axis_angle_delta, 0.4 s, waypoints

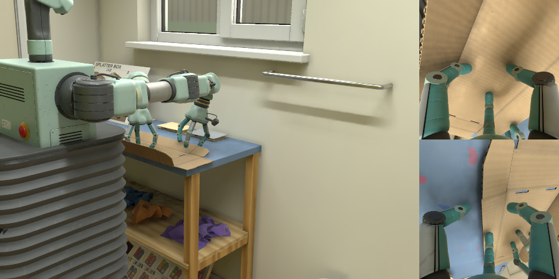R 595 -21 29, -27 15 -95, -83 46 31, 74, tips 0 -45 147, 39 22 147, -39 23 146. L 466 113 17, 0 -1 -100, 48 88 -1, 70, tips 0 43 146, 38 -21 146, -37 -21 146. Base. Camera -593 -1152 483, 73 63 -26, 66 -75 2

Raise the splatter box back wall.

right position: 0.0 0.0 -0.1; rotation: -0.20 0.98 -0.05 0.1; gripper: 7.4; thumb: 0.0 0.0 0.0; index: 0.0 0.0 0.0; middle: 0.0 0.0 0.0
left position: -0.1 0.1 -1.9; rotation: 0.66 0.67 -0.34 0.5; gripper: 7.1; thumb: 0.0 -0.1 0.0; index: -0.1 -0.1 0.1; middle: -0.1 -0.1 0.1
